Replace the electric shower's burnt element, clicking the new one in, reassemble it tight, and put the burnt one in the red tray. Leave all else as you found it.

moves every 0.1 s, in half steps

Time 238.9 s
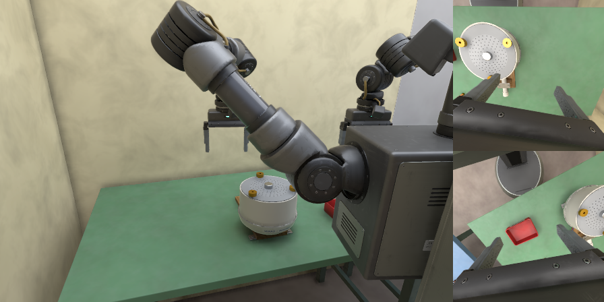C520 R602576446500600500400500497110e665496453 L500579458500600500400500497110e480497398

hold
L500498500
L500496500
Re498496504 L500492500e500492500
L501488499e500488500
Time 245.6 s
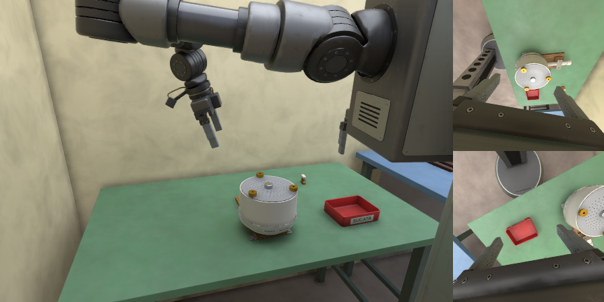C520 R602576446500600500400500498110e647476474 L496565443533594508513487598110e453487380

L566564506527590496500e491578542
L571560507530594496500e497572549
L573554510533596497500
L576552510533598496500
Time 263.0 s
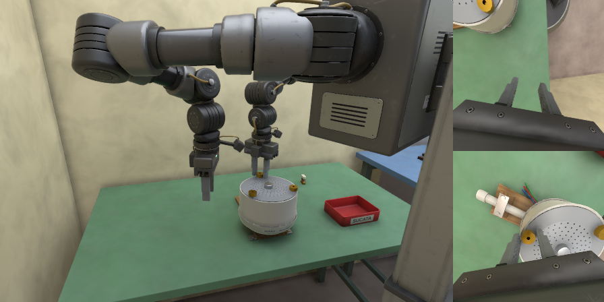C520 R530610477500600500574500433033e569516516 L488598421500600500487500401042e445503387

R501500501500622500500e499498499
R500500500500624500500e500500500
R500498500500624500500e500498500
R501500499500608500467
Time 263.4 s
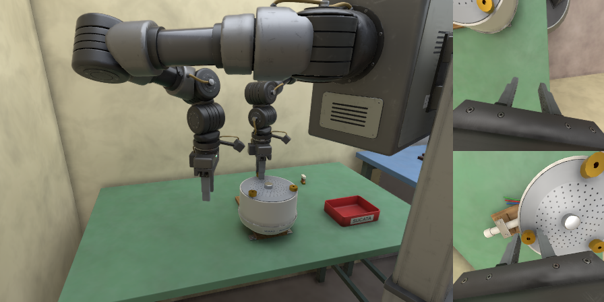C520 R530610477500600500500500400033e569516516 L488598421500600500487500401042e445503387

R500498500500532500500e500496500
R501500501500448500500
R500498500500396500500e487466493
R500498500500384500500
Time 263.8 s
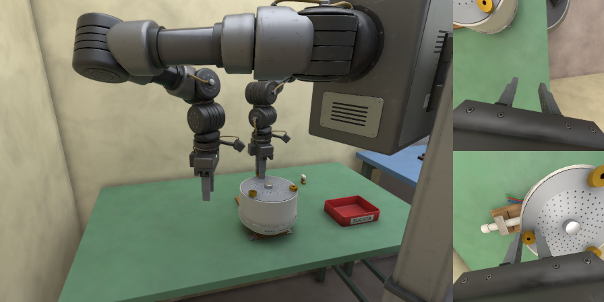C520 R531610477500600500532500405025e568513515 L488598421500600500487500401042e445503387

R500498500500382500500
R500498500500384500500
R500498500500384500500e487464487
R501498499500384500500
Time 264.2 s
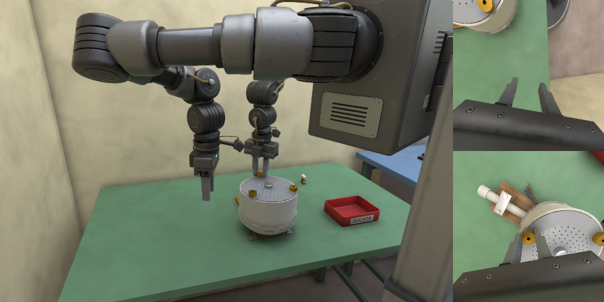C520 R530610477500600500590500457025e566507514 L488598421500600500487500401042e445503387

R501498499500384500500e493482493
R501498499500384500500
R501498499500382500500e501502501
R501498499500384500500
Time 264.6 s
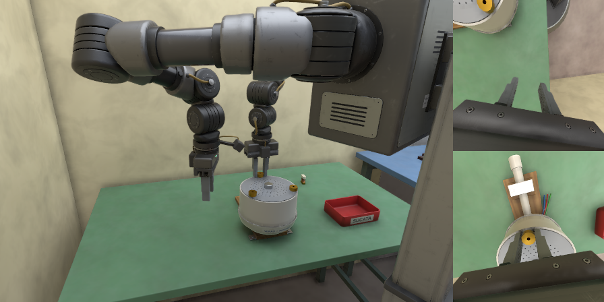C520 R530610477500600500594500534025e565504513 L488598421500600500487500401042e445503387

R501498499500384500500e503506503
R501498499500384500500
R501498499500384500500e503504503
R501498499500384500500
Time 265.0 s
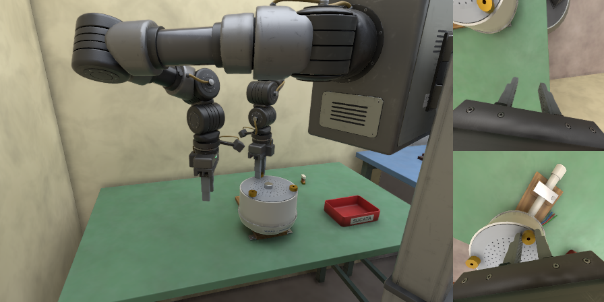C520 R530610477500600500542500591025e565504513 L488598421500600500487500401042e445503387

R501498499500384500500e503506503
R503498500500384500500
R503498500500386500500e503502503
R503498500500384500500e500498500
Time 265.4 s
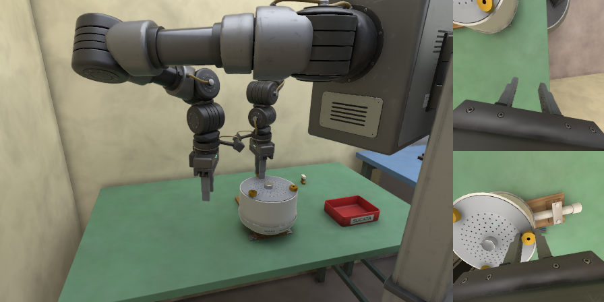C520 R530610477500600500465500594025e565504512 L488598421500600500487500401042e445503387

R503498500500384500500e503504503
R503498500500384500500
R501498501500384500500e503504503
R501498501500384500500
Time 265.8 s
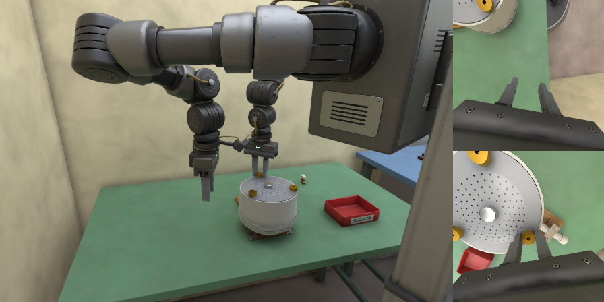C520 R530610477500600500409500541025e565504512 L488598420500600500487500401042e445503387

R501498501500384500500e503502503
R501498501500384500500
R501498501500384500500
R501498501500390500500
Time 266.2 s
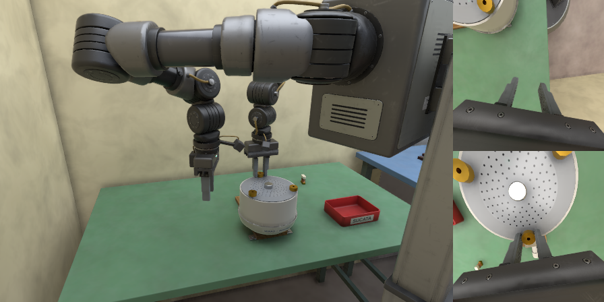C520 R530610477500600500407500464025e564503511 L488598421500600500487500401042e445503387

R501498501500428500500
R501498501500468500500
hold
hold
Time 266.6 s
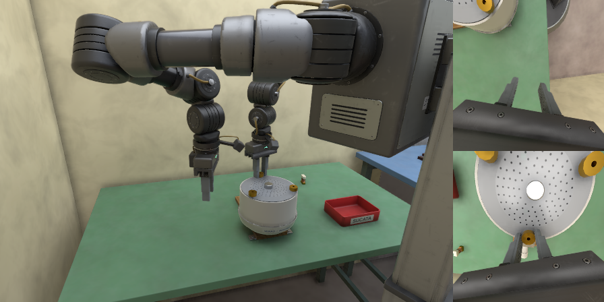C520 R530610477500600500417500444025e563500510 L488598421500600500487500401042e445503387

hold
R500498500500548500510
R500498500500594500507
R500498500501620501500
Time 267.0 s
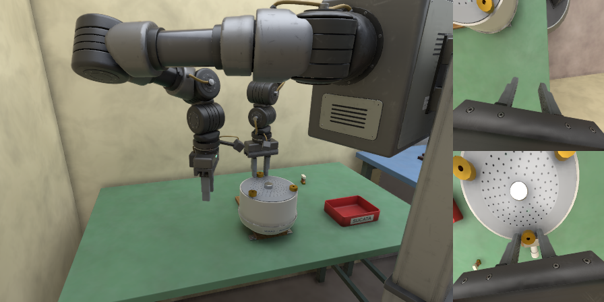C520 R530610477500600500402500480032e564503512 L488598421500600500487500401042e445503387

R501500501500620500500
R500502500500622500500
R500500500500622500500
R500500500500624500500
